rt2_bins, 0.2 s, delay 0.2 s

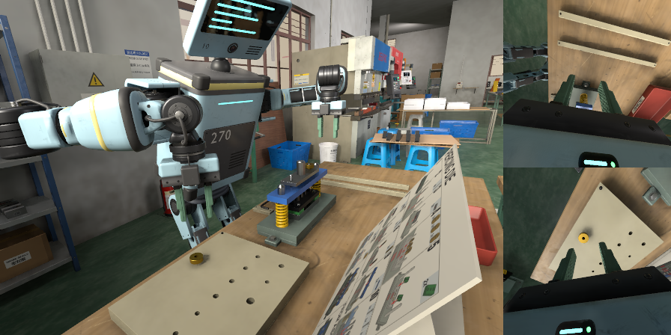R 364 -370 139, 0 0 -100, 60 80 0, 44. L 373 243 212, 1 0 -100, 100 7 1, 45. Base. Camera 784 -653 377, -64 71 -28, 75 66 -6

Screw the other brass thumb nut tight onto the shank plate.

0 128 126 110 128 128 129 153 128 128 128 128 128 128 151 128 128 128
